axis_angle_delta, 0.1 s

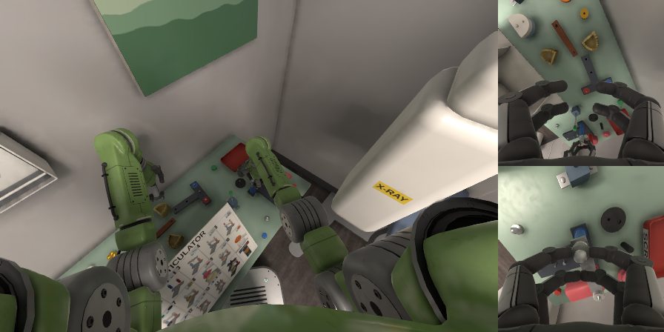R 532 -94 905, 0 0 -100, 92 40 0, 18, tips 19 -17 130, 18 17 131, -18 5 127, -18 -7 127. L 451 292 1063, 0 0 -100, 99 16 0, 37, tips 18 26 130, 18 -26 131, -18 -26 130, -18 26 130. Base. Head -7 56. Camera 104 -7 1673, 56 -7 -83, -12 -99 0

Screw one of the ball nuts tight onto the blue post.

right position: -0.9 -0.2 -0.1; rotation: 0.00 0.01 -1.00 28.6; gripper: 0.3; thumb: 0.0 0.7 -0.4; index: 0.0 -1.4 -0.7; middle: 0.0 -0.4 -0.3; ring: 0.0 0.4 -0.3
left position: 0.0 0.0 0.0; gripper: 3.6; thumb: 0.0 -0.1 -0.1; index: 0.0 0.1 -0.1; middle: 0.0 0.1 0.0; ring: 0.0 0.0 0.0
base: 0.0 0.0 0.0
